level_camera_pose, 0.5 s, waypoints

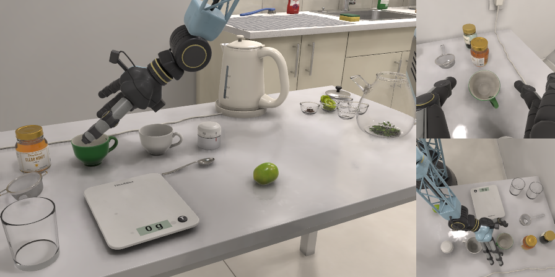R -254 347 891, -78 62 -4, -5 0 100, 128, tips 0 -77 176, 30 124 157, 0 75 179, -30 124 157. Camera 1202, 0 40 92, 100 -1 0
R436587473422562496495500600128t500500500i500500500m500500500r500500500

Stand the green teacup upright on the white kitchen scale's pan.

R433598472422562496495500600103t500513500i500501499m500486500
